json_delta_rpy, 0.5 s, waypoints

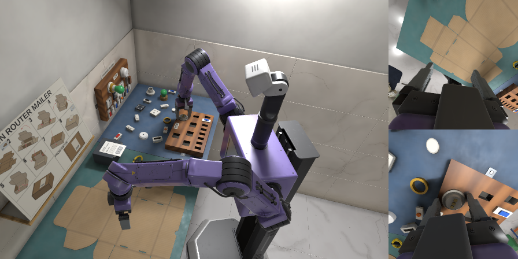R 234 -583 59, 0 0 -100, -98 -17 0, 65. L 554 140 273, 0 0 -100, 0 -100 0, 94. Base. Camera 473 655 1162, -18 -70 -69, -98 18 7

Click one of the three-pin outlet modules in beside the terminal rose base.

{"right": {"position": {"x": -13.6, "y": -87.7, "z": 15.4}, "rotation": {"roll": -0.1, "pitch": 0.0, "yaw": 0.5}, "grip": 0.81}, "left": {"position": {"x": -0.1, "y": 0.4, "z": 0.0}}, "base": {"forward": 0.1, "left": 0.0, "turn_left": 0.0}}
